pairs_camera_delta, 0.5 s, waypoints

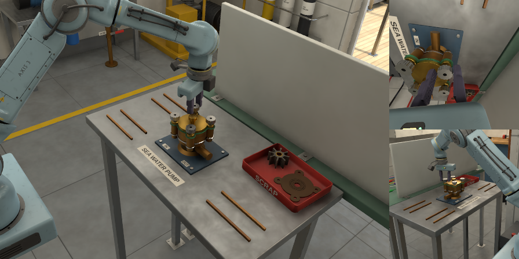R 9 -75 1092, -4 80 60, 52 -50 69, 35. Base. Camera 717, 4 -80 -60

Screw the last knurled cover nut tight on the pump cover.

position x=-18 y=+0 z=-1 rotation rx=+2.5 ry=-53.8 rz=-40.4 | base forward=+0 left=+0 turn_left=+0.0
